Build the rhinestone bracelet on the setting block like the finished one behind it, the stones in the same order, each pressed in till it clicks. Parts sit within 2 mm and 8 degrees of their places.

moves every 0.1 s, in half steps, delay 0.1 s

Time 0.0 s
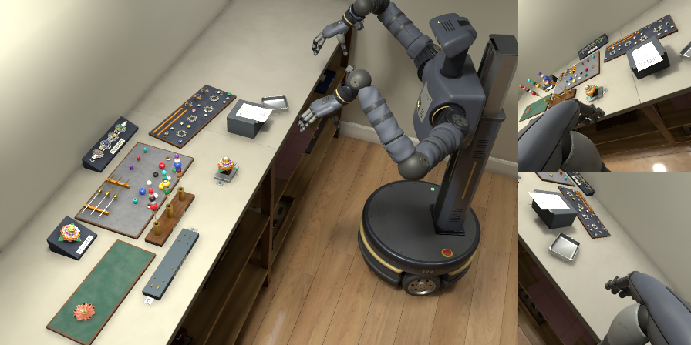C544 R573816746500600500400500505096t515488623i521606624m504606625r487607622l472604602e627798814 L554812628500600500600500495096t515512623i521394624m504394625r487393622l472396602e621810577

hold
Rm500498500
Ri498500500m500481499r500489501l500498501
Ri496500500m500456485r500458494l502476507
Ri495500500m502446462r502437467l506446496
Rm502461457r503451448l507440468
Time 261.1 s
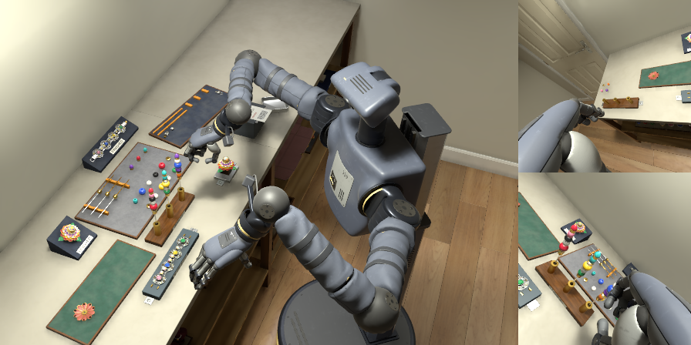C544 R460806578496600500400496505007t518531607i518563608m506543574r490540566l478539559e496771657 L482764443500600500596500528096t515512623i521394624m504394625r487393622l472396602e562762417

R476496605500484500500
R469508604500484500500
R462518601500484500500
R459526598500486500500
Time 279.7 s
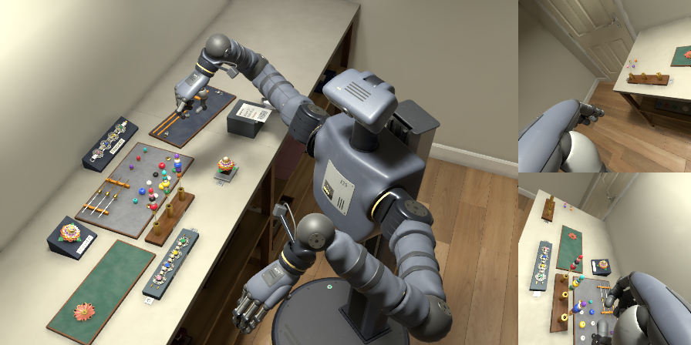C544 R451774588497600498421496438009t517530606i517565608m506543574r490540566l479540559e499778662 L507764417500600500586500551096t515512623i521394624m504394625r487393622l472396602e588762412

B515501582
L504500498 B516502585
B517502587
B517502588
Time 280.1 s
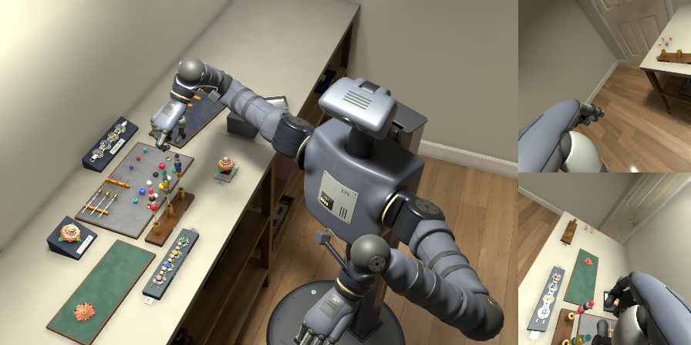C544 R441774552498600497438496422009t517530606i517565608m506543574r490540566l479540559e471778636 L535764399500600500572500570096t515512623i521394624m504394625r487393622l472396602e615762413

B517502587
B516502586
B516502584
B515502580
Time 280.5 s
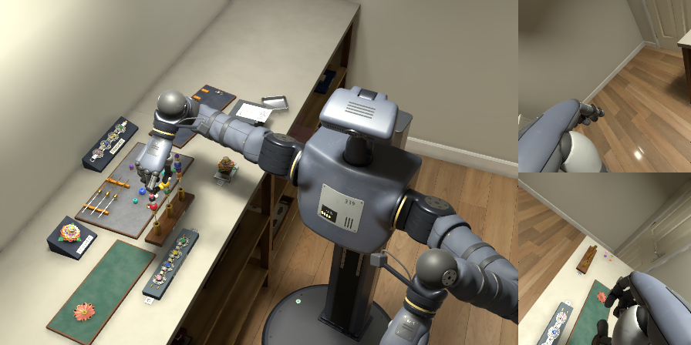C544 R439774512498600497459497409009t517530606i517565608m506543574r490540566l479540559e447778601 L569764388500600500552500585096t515512623i521394624m504394625r487393622l472396602e642762421

B514502575
B513501569
B513501562
R499498503 B511501556
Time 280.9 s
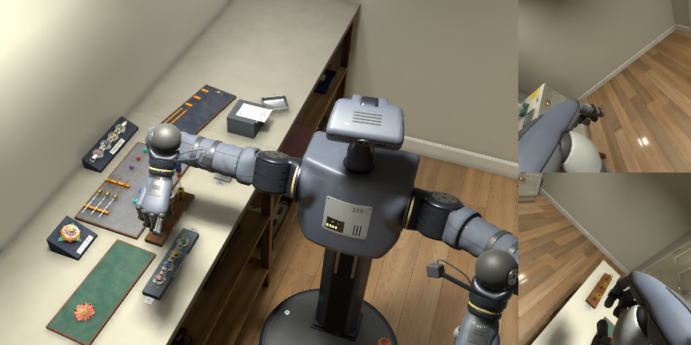C544 R446774479499600497480497402009t517530606i517565608m506543574r490540566l479540559e434778566 L599764385500600500532500595096t515512623i521394624m504394625r487393622l472396602e664762434

L498500501 B510501549
L498500501 B508501540
R500500504 B506501531
L498498501 B505501523
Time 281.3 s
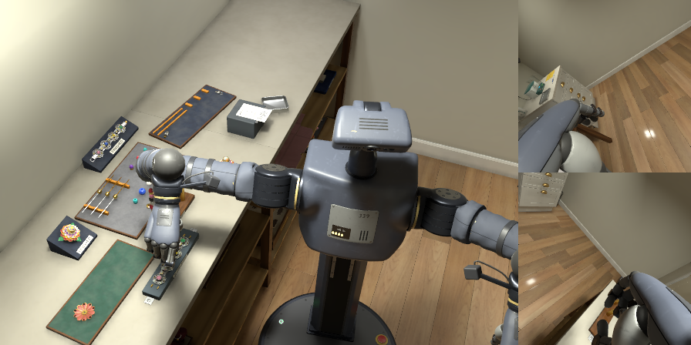C544 R454774458499600497494497400009t517530606i517565608m506543574r490540566l479540559e430778541 L619764386500600500519500598096t515512623i521394624m504394625r487393622l472396602e677762445

B503501514
R498500501 L496498500
B493501500
B481501498
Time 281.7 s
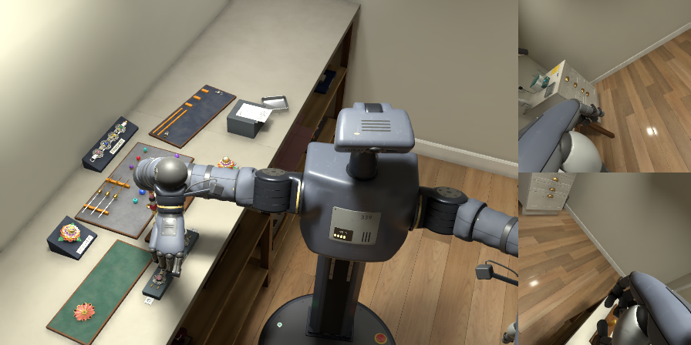C544 R456774453499600497498497400009t517530606i517565608m506543574r490540566l479540559e429778533 L623764387500600500515500599096t515512623i521394624m504394625r487393622l472396602e681762449

B467501499
B455501500
B446501501
B441500501
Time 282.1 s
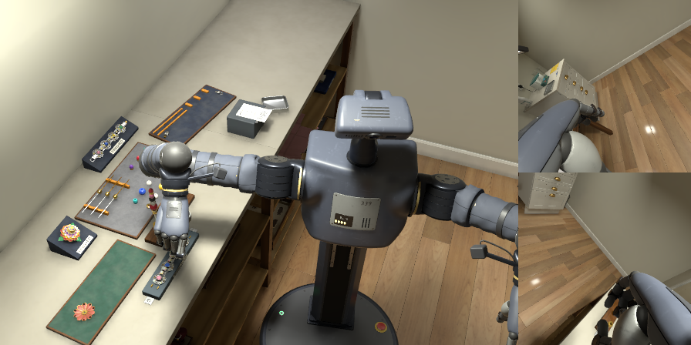C544 R458774469500600497497497400009t517530606i517565608m506543574r490540566l479540559e431778547 L625764403500600500516500599096t515512623i521394624m504394625r487393622l472396602e682762461

L501500502 B439500502
R500500500 B441500501
B446500500
B454500500
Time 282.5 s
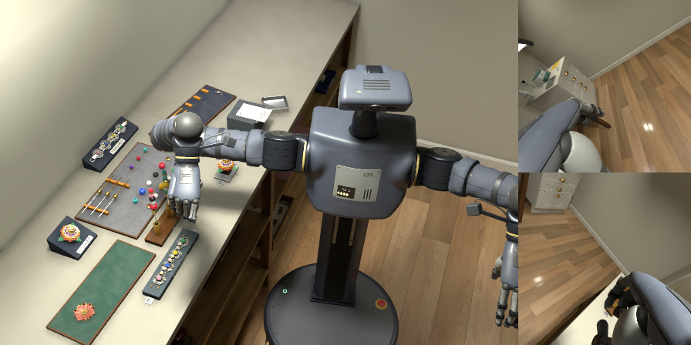C544 R463774496500600496497496400009t517530606i517565608m506543574r490540566l479540559e435778573 L629764429500600500516500599096t515512623i521394624m504394625r487393622l472396602e687762487

B464500500
B477500500
B491500499
B499500494
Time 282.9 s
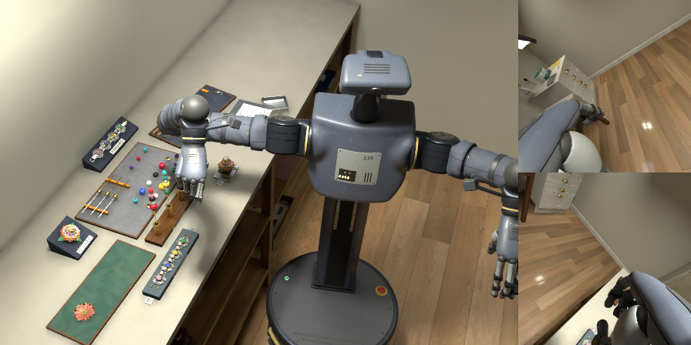C544 R465774510499600496497496400009t517530606i517565608m506543574r490540566l479540559e438778589 L632763444500600500515500599096t515512623i521394624m504394625r487393622l472396602e689762504

B501500484
B501500471
R496498506 L495496504 B500500460
B500500451
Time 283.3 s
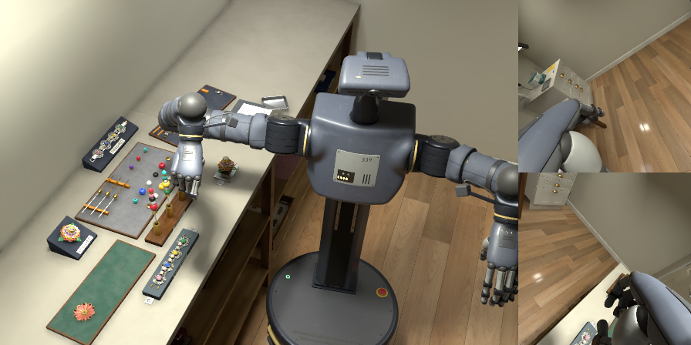C544 R461774515499600497492497400009t517530606i517565608m506543574r490540566l479540559e438778595 L623764439500600500521500598096t515512623i521394624m504394625r487393622l472396602e686762499

R497500504 B500500443
B500500436
L499502498 B500500431
B500500427
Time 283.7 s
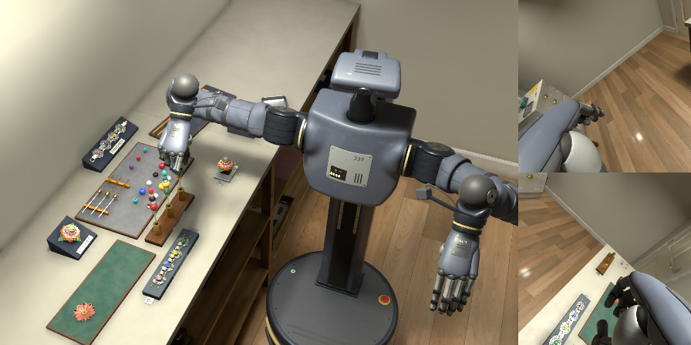C544 R450774537499600497474497404009t517530606i517565608m506543574r490540566l479540559e442779618 L596764433500600500538500592096t515512623i521394624m504394625r487393622l472396602e670762482

B500500424
R499500503 B500500422
B500500422
B500500424
